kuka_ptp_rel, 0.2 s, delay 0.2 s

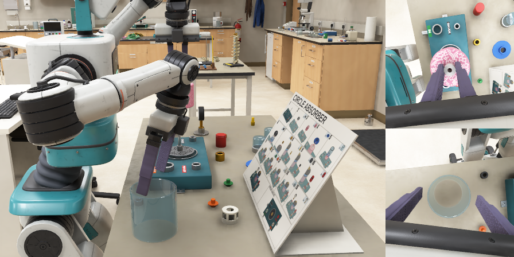R joints 122 89 -112 134 -68 103 -112, 231 -328 138, -26 9 -96, 34 94 0, 122. L joints 135 18 -99 103 130 -95 -15, 333 59 294, 2 14 -99, 100 -9 0, 25. Torso joints 319. Base. Camera 214 -1178 506, 12 95 -29, 99 -13 -1

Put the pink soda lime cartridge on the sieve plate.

R: PTP_REL {A1 -0.01, A2 -0.07, A3 -0.01, A4 -0.03, A5 0.02, A6 -0.02, A7 0.02}
L: PTP_REL {A1 -0.08, A2 0.02, A3 -0.05, A4 0.07, A5 -0.08, A6 0.08, A7 0.01}
L: GRIP(16.2)
